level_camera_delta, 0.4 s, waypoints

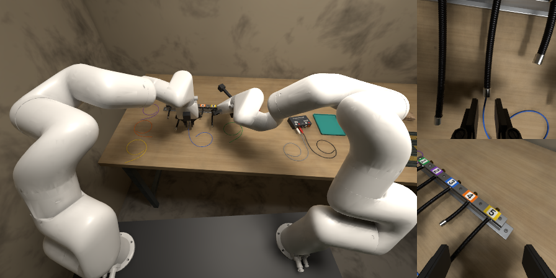R 65 599 677, -42 71 57, 81 0 59, 89. L -98 625 605, 0 99 11, 100 0 6, 22. Camera 680, 0 78 62, 100 0 0

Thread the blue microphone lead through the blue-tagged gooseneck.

R500500500 L503494456553502503500
